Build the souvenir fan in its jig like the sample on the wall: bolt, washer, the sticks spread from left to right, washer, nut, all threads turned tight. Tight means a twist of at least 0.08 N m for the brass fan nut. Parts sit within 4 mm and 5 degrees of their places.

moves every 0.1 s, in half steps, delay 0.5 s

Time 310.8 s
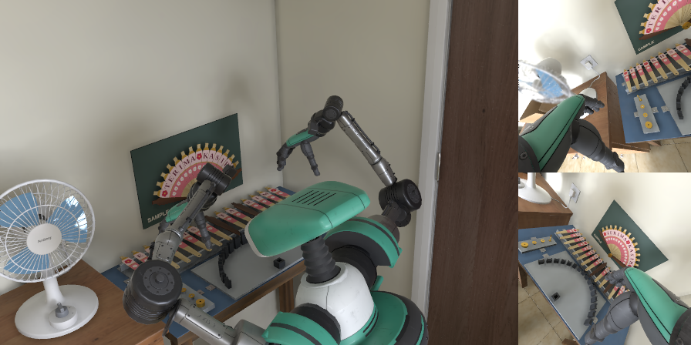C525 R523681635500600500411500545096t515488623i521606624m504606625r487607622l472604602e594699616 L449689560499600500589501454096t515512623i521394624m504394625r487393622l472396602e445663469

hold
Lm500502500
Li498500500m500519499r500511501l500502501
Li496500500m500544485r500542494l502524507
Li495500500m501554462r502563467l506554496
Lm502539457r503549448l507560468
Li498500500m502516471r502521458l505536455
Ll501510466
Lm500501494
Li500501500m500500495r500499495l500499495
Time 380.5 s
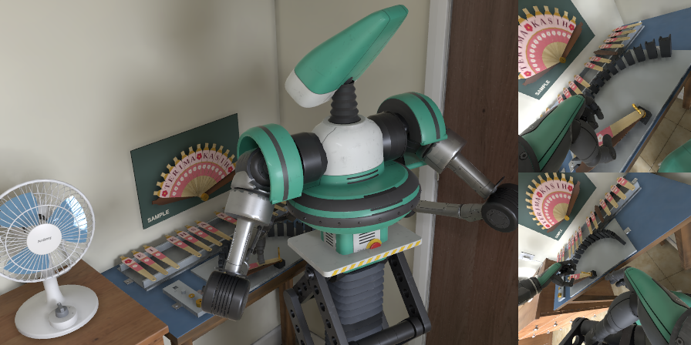C525 R548728616421522443460552575096t515488623i521606624m504606625r487607622l472604602e646680562 L488740618500600501535501406018t517476607i517430608m507457574r491459566l479461559e474698512

L484502565502538499500
L486502567502538499500
L486502567500540500500
L487504568502540499500
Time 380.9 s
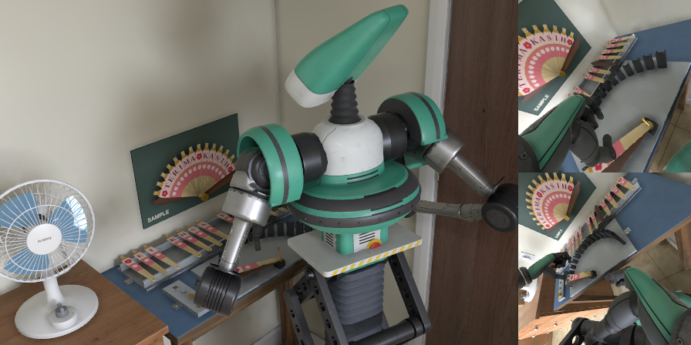C525 R548728616421522443460552575096t515488623i521606624m504606625r487607622l472604602e646680562 L486735628500600500515500401018t517476607i517430608m507457574r491459566l479461559e467700522

L484504568502538499500
L484504568502538499500
L486504567502538499500
L489502567502538499500
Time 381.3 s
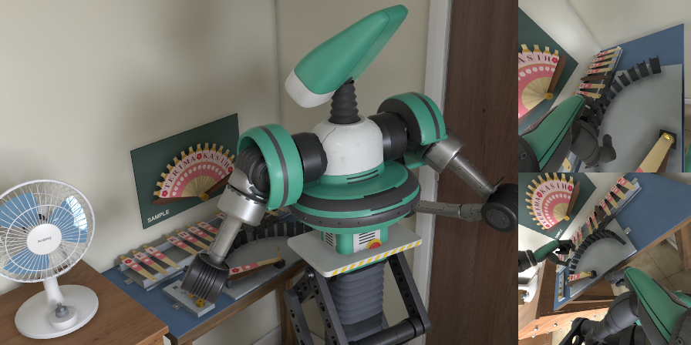C525 R548728616421522443460552575096t515488623i521606624m504606625r487607622l472604602e646680562 L483735642499600500487500401018t517476607i517430608m507457574r491459566l479461559e459700535

L487502565500538500500
L486504567500538500500
L484506565502538499500
L483510563502536499500
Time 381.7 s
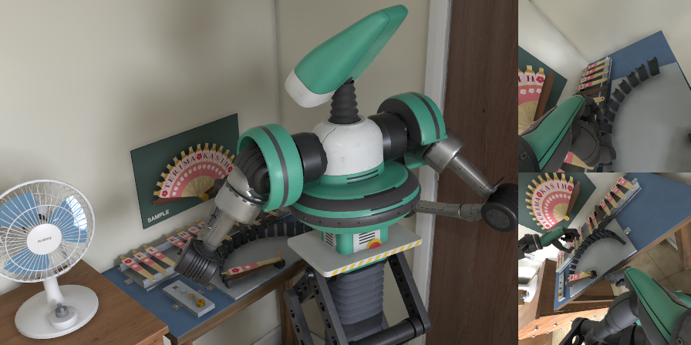C525 R548728616421522443460552575096t515488623i521606624m504606625r487607622l472604602e646680562 L480735654500600500464500407018t517476607i517430608m507457574r491459566l479461559e455698551

L480518559501530502500
L478528553501522502500
L473536544501512502500
L471538538500506500500
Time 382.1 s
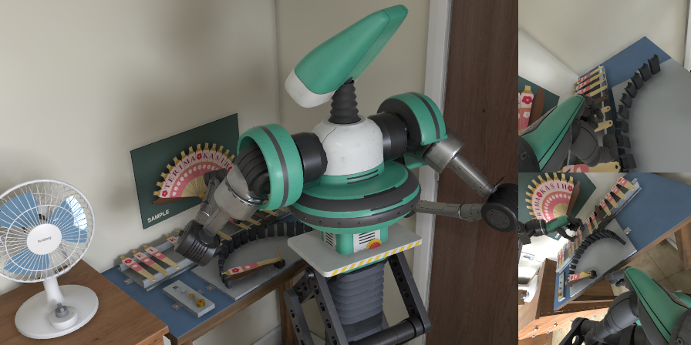C525 R548728616421522443460552575096t515488623i521606624m504606625r487607622l472604602e646680562 L478736668500600499440500420018t517476607i517430608m507457574r491459566l479461559e454694568

L474532528
L479520521
L487510513
L492504506
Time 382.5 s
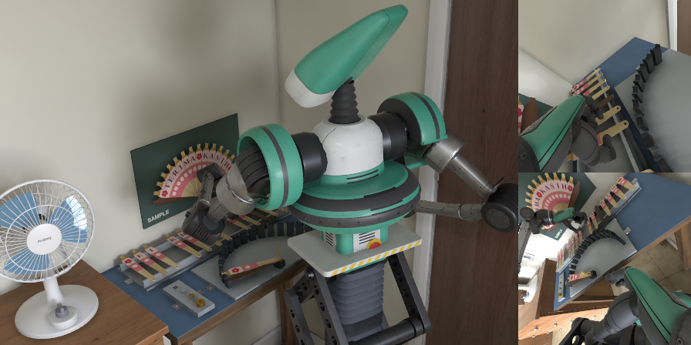C525 R548728617421522443460552575096t515488623i521606624m504606625r487607622l472604602e646680562 L473741680500600500427500431018t517476607i517430608m507457574r491459566l479461559e458689583

L497500502
hold
hold
hold
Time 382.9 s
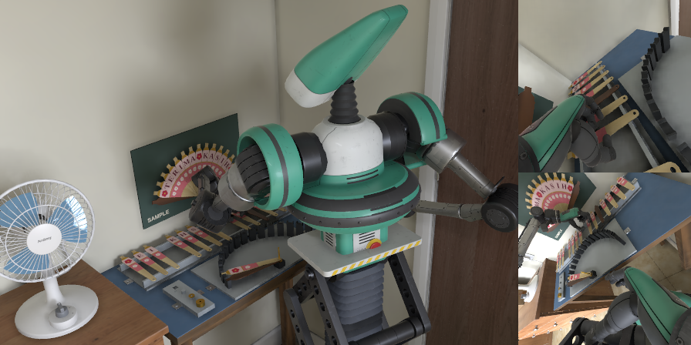C525 R548728617421522443460552575096t515488623i521606624m504606625r487607622l472604602e646680562 L469746685500600499427500432018t517476607i517430608m507457574r491459566l479461559e461686590

hold
L498506501
L497510502
L498516504
L500520503
L498518501
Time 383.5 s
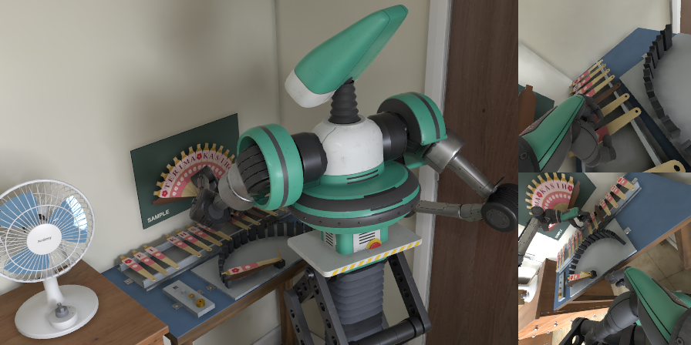C525 R548728616421522443460552575096t515488623i521606624m504606625r487607622l472604602e646680562 L468745685500600500427500432018t517476607i517430608m507457574r491459566l479461559e461686590

L500512500
hold
hold
Lt501497500i501503500
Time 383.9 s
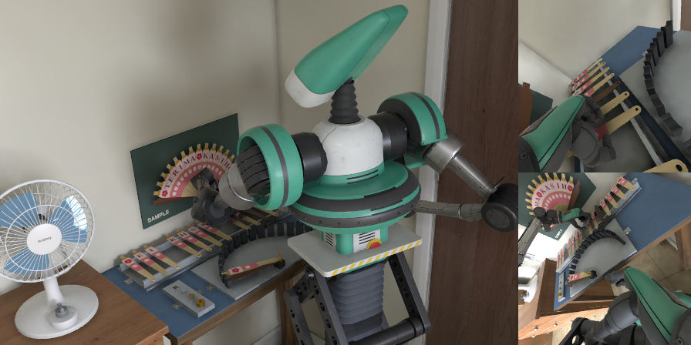C525 R548728616421522443460552575096t515488623i521606624m504606625r487607622l472604602e646680562 L468748686500600499427500432018t517476607i517430608m507457574r491459566l479461559e463685591

Lt501495500i501506500
hold
Li500506500
Li500506500
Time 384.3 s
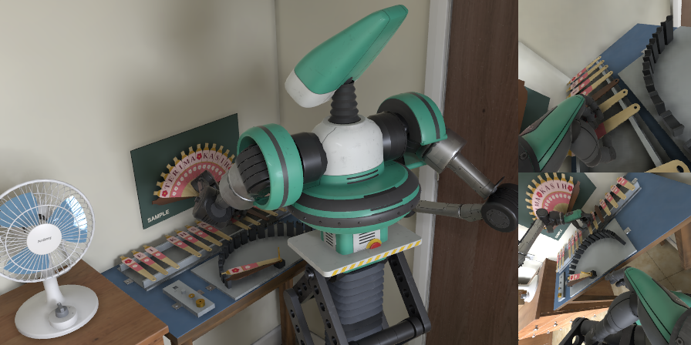C525 R548728616421522443460552575096t515488623i521606624m504606625r487607622l472604602e646680562 L468750686500600500427500432018t517476607i517430608m507457574r491459566l479461559e463685592

Lt500498500i501506500
Lt500500499i501502499r499500499
Lt500499498i501501498m500500498r499500497l500500498
Lt500496498i500504498m500500497
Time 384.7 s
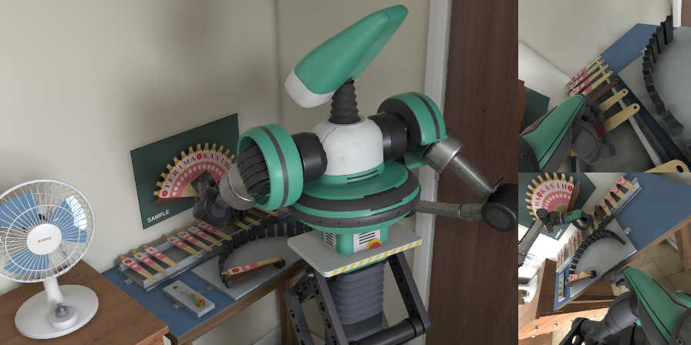C525 R548728616421522443460552575096t515488623i521606624m504606625r487607622l472604602e646680562 L468750686500600500427500432009t518471607i518437608m507457574r491459566l479461559e463685592

Lm500500497r500500497l500500497
Lm500500497r500500497
hold
hold
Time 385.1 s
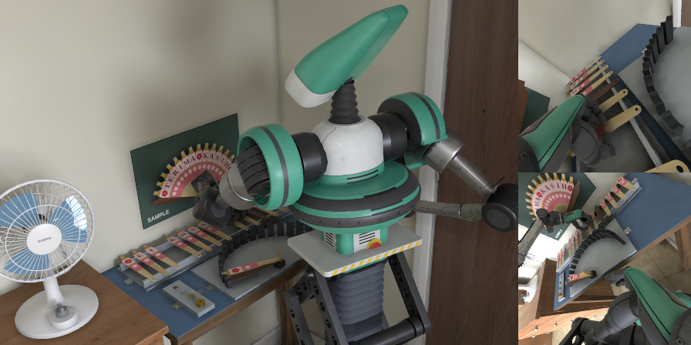C525 R548728616421522443460552575096t515488623i521606624m504606625r487607622l472604602e646680562 L468750686500600499427500432009t518472607i518438608m507457574r490460565l479461559e463685592

L498494501m500499498r500499499l500499499
L498484501
L500468500
L502456499
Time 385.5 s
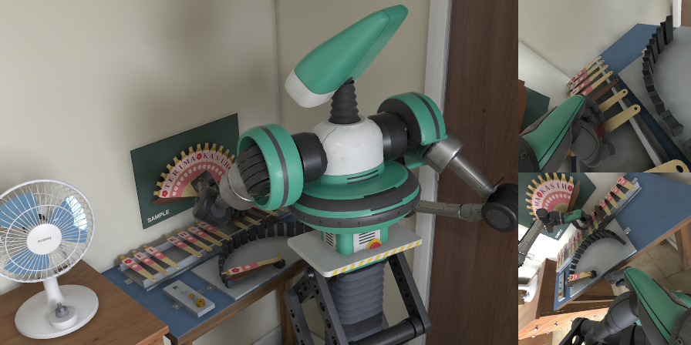C525 R548728616421522443460552575096t515488623i521606624m504606625r487607622l472604602e646680562 L468750686500600500427500432009t518471607i518438609m507457570r490460562l479461556e463685592

L502448496500496500500
L503446488500492500500
L510458470500486500500
L515470453500480500500
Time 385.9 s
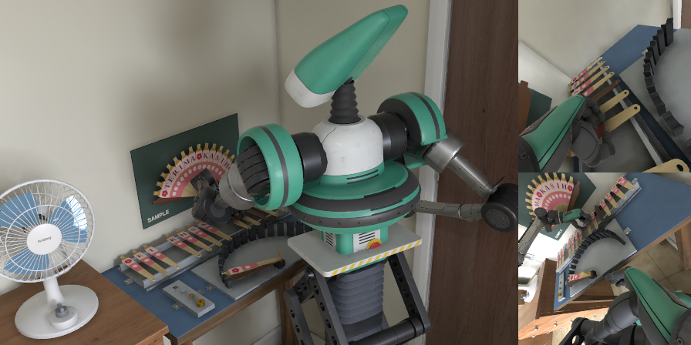C525 R548728617421522443460552575096t515488623i521606624m504606625r487607622l472604602e646680562 L468746686500600500427500432009t518471607i518438609m507456568r490459561l478460555e462685591

L520486437500472500500
L523496424500466500500
L525502418500464500500
L528502418499462498500
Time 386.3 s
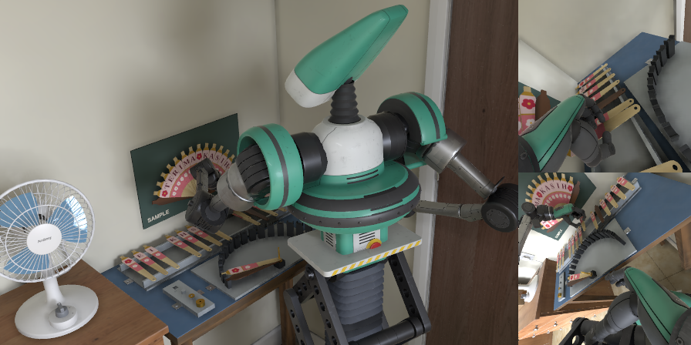C525 R548728617421522443460552575096t515488623i521606624m504606625r487607622l472604602e646680562 L469735681499600500432499426009t518471607i518438609m507456568r490459561l478460555e457687585

L528502418499462498500
L526502419500462500500
L526502419500464500500
L528502418499464498500
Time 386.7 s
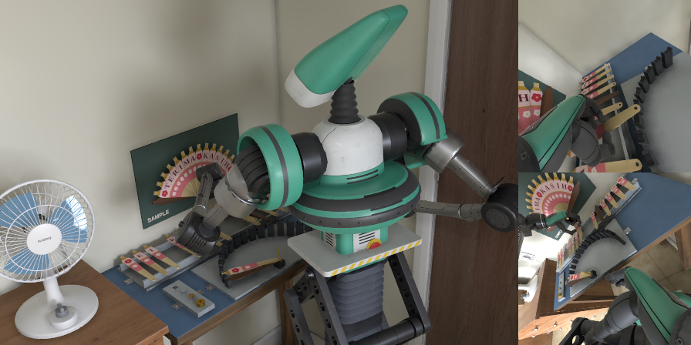C525 R548728616421522443460552575096t515488623i521606624m504606625r487607622l472604602e646680562 L473734666499600500452500412009t518471607i518438609m507456568r490459561l478460555e453694565

L528502418497462500500
L526502416498462501500
L526504419498464501500
L523504424500466500500
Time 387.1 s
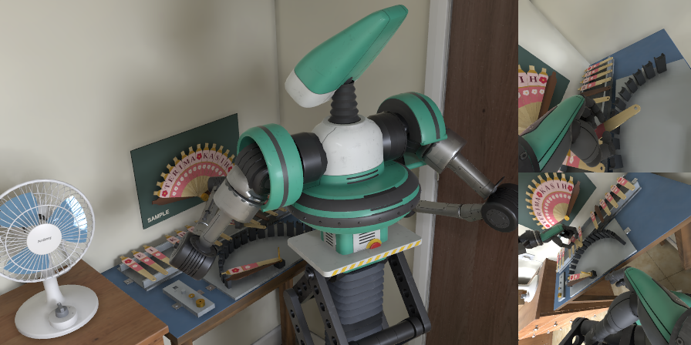C525 R548728616421522443460552575096t515488623i521606624m504606625r487607622l472604602e646680562 L479735649500600501477501403009t518471607i518438609m507456568r490459561l478460555e453696546

L520506437497470500500
L516508452497478500500
L509510473498486501500
L505510486
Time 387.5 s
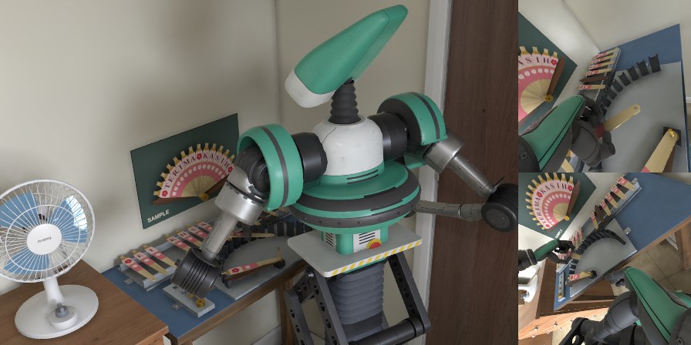C525 R548728616421522443460552575096t515488623i521606624m504606625r487607622l472604602e646680562 L484735632500600501503501400009t518471607i518438609m507456568r490459561l478460555e457697528

hold
hold
L500502500i501506497
hold
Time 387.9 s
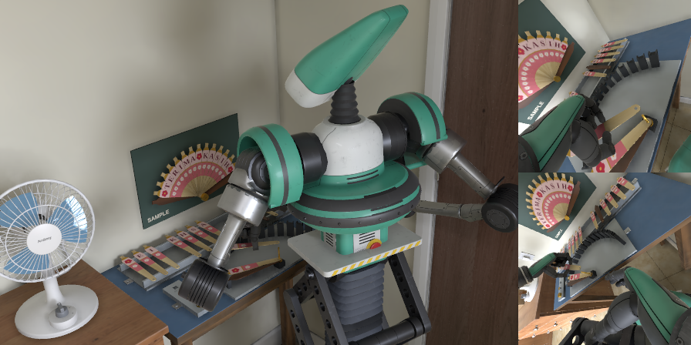C525 R548728616421522443460552575096t515488623i521606624m504606625r487607622l472604602e646680562 L486736623500600500517501401009t518471607i518438609m507456568r490459561l478460555e462696518

hold
hold
hold
L500502497500500497500
L501504494501500494500
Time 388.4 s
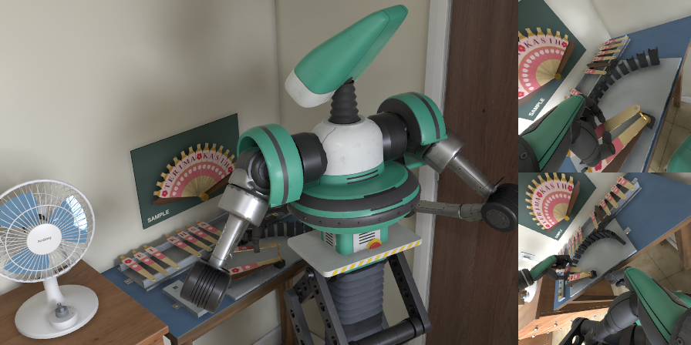C525 R548728616421522443460552575096t515488623i521606624m504606625r487607622l472604602e646680562 L487737622499600500517500402009t518471607i518438609m507456568r490459561l478460555e463696518

L501506492501500492500
L501508492
L501512494500500497500
L499512498
L500512500
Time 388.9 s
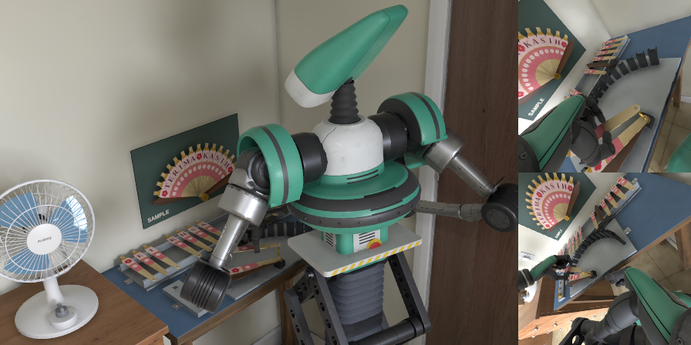C525 R548728616421522443460552575096t515488623i521606624m504606625r487607622l472604602e646680562 L487737622501600500517500402009t518471607i518438609m507456568r490459561l478460555e463695517

L500508500
hold
hold
hold
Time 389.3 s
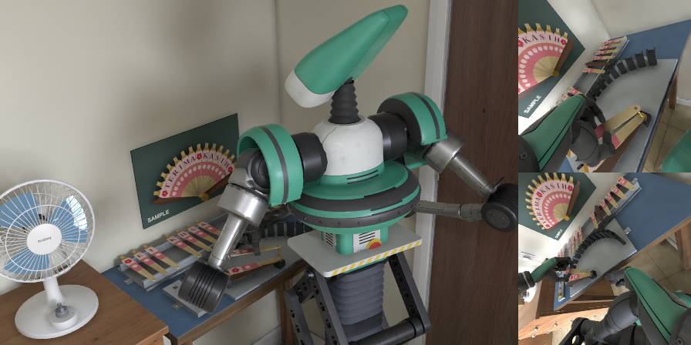C525 R548728616421522443460552575096t515488623i521606624m504606625r487607622l472604602e646680562 L487739621504600501517500401009t518471607i518438609m507456568r490459561l478460555e462694515

hold
hold
hold
hold
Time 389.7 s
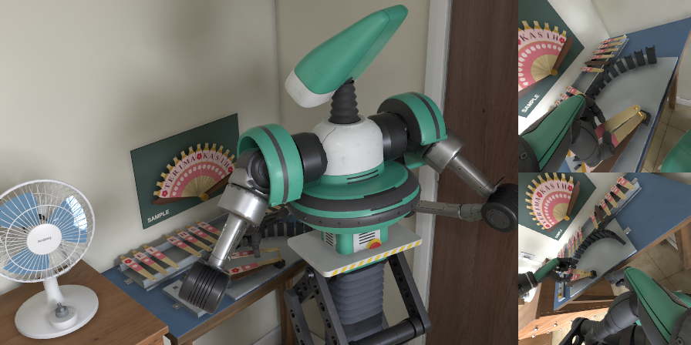C525 R548728616421522443460552575096t515488623i521606624m504606625r487607622l472604602e646680562 L487740621504600501517500401009t518471607i518438609m507456568r490459561l478460555e463694515

L500510500
L500522500500500497500
L502532499
L502536499
L500530500
L500520500t499499499i501504498
Lt500499500i500502500
Lt500501500i500499500
Lt500502500i500498500
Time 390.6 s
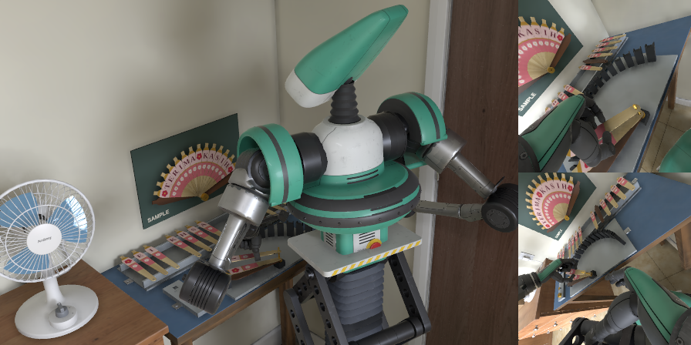C525 R548728616421522443460552575096t515488623i521606624m504606625r487607622l472604602e646680562 L487746621506600501517500401009t518471607i518438609m507456568r490459561l478460555e464695515

Lt500503500i500497500
Lt499506500i499492499m500500503r500500502l500500502
Lt499504499m500501504
Lt499502499i499496499m500501505r500500502
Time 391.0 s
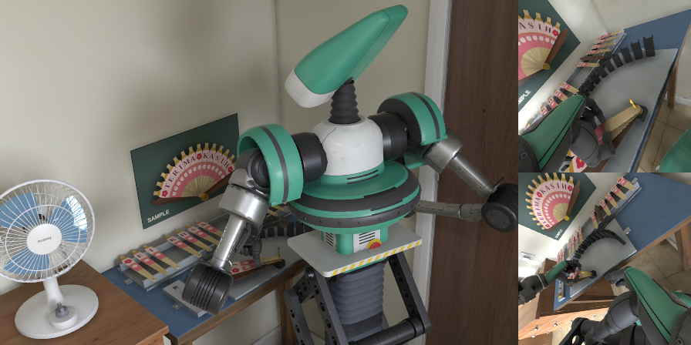C525 R548728616421522443460552575096t515488623i521606624m504606625r487607622l472604602e646680562 L487748621505600501517500401009t518471607i518438609m507456568r490459561l478460555e464695514

Lr500500502l500500502
Lt500499500r500500502
Lr500500502
Lm499500501l501501501
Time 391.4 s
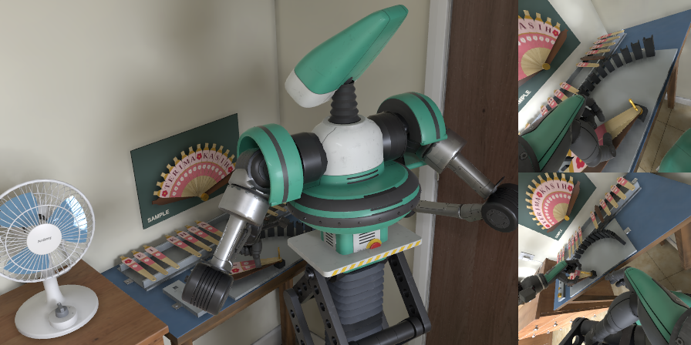C525 R548728616421522443460552575096t515488623i521606624m504606625r487607622l472604602e646680562 L487748621505600501517500401017t517476607i517432609m507456570r490459562l478460556e464695514

Lr500501501
hold
L500494500
L500482500
L498466501
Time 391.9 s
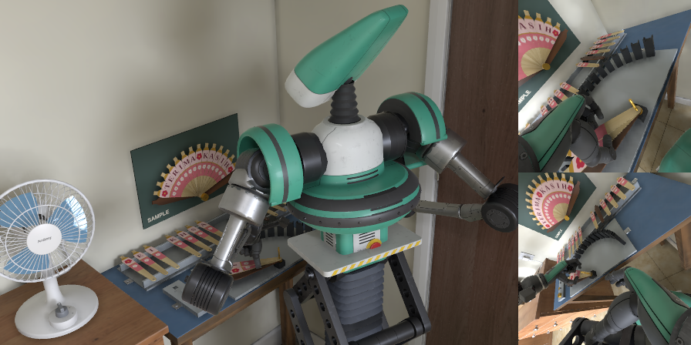C525 R548728616421522443460552575096t515488623i521606624m504606625r487607622l472604602e646680562 L487748621505600501517500401018t517476607i517430608m506457574r490459565l479461559e464695514

L496454501
L483450501500506500500
L466454498500512500500
L442470497500522500500
L421486495501530502500
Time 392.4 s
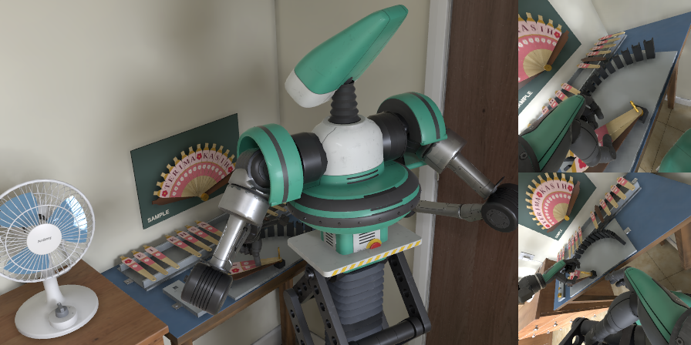C525 R548728616421522443460552575096t515488623i521606624m504606625r487607622l472604602e646680562 L487743621505600501517500401018t517476607i517430608m506457574r490460566l479461559e463694515

L404496496501536502500
L398502495501540502500
L394502496501540502500
L394502496501540502500
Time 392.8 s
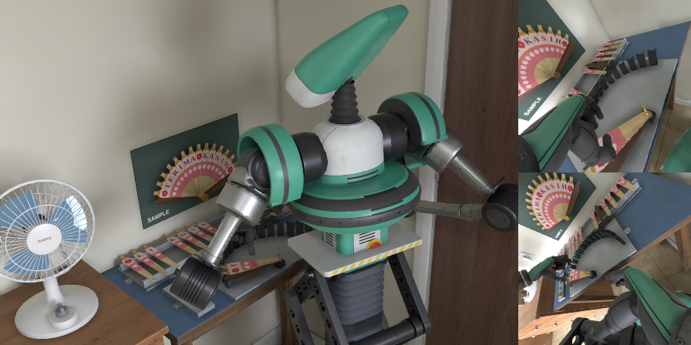C525 R548728616421522443460552575096t515488623i521606624m504606625r487607622l472604602e646680562 L481735621505600500509500400018t517476607i517430608m506457574r490460566l479461559e454688515

L395502495501538502500e471452518
L395504495501538502500e491496517
L397504494500540500500
L400504494501542502500
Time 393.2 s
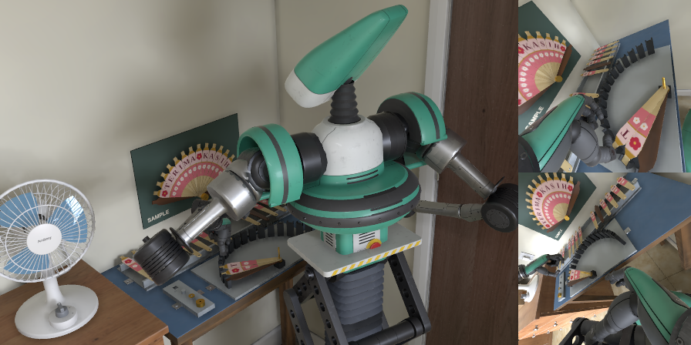C525 R548728616421522443460552575096t515488623i521606624m504606625r487607622l472604602e646680562 L460735620503600500481500402018t517476607i517430608m506457574r490460566l479461559e438667516

L401506496501542502500
L403508499501540502500
L412518504501534502500
L423528511500526503500
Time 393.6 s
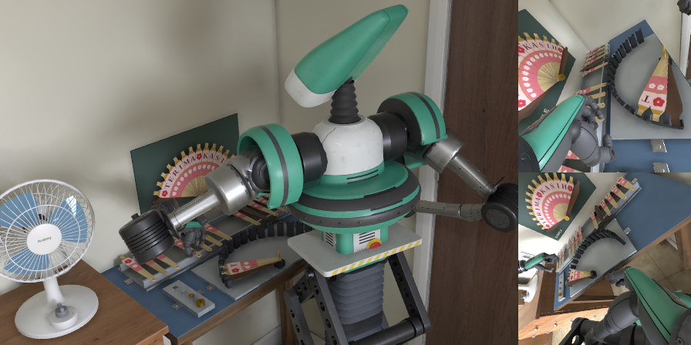C525 R548728616421522443460552575096t515488623i521606624m504606625r487607622l472604602e646680562 L435735619502600499452500412018t517476607i517430608m506457574r490460566l479461559e434664520

L440538521498516501500
L455540527498508501500
L470534526
L476524521
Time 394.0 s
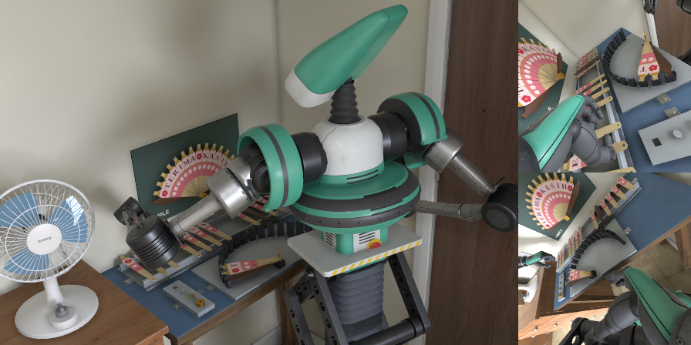C525 R548728616421522443460552575096t515488623i521606624m504606625r487607622l472604602e646680562 L418737620501600501433501426018t517476607i517430608m506457574r490460566l479461559e435673531

L485512514500500503500
L492504509
hold
hold
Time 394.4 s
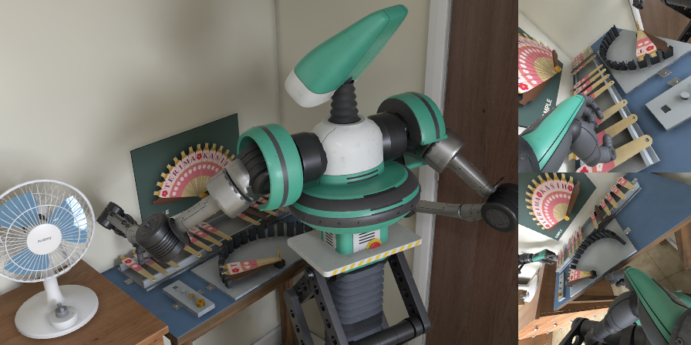C525 R548728617421522443460552575096t515488623i521606624m504606625r487607622l472604602e646680562 L407744625501600500427501432018t517476607i517430608m506457574r490460566l479461559e436678547

hold
hold
hold
L500506497
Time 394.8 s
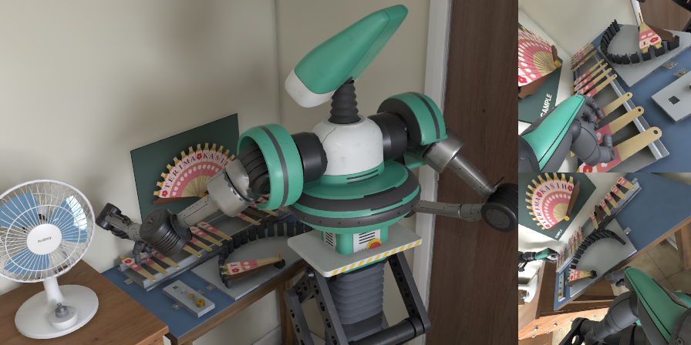C525 R548728616421522443460552575096t515488623i521606624m504606625r487607622l472604602e646680562 L405745627500600500427500432018t517476607i517430608m506457574r490460566l479461559e437679552

L500510497
L503518498
L503520498
L503518498
L502512499
hold
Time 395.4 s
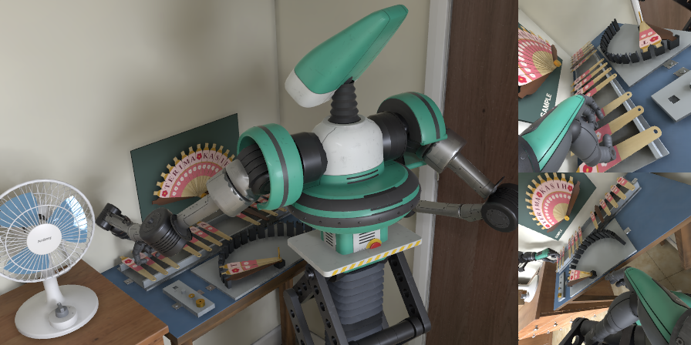C525 R548728616421522443460552575096t515488623i521606624m504606625r487607622l472604602e646680562 L405746627500600500427500432018t517476607i517430608m506457574r490460566l479461559e437679551

L500504500
Lt500498500i500503500
Lt501496500i501505500
Li501505500
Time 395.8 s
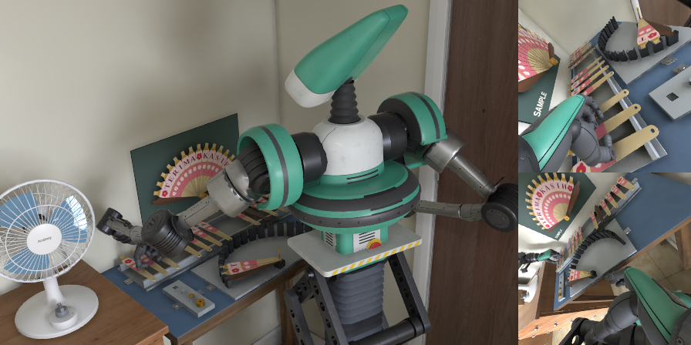C525 R548728616421522443460552575096t515488623i521606624m504606625r487607622l472604602e646680562 L406750627500600500427500432018t517476607i517430608m506457574r490460566l479461559e438680552

Lt501497500i501505500
Lt500498500i500505500
Lt500498500i500505500
Lt500497500i501505500
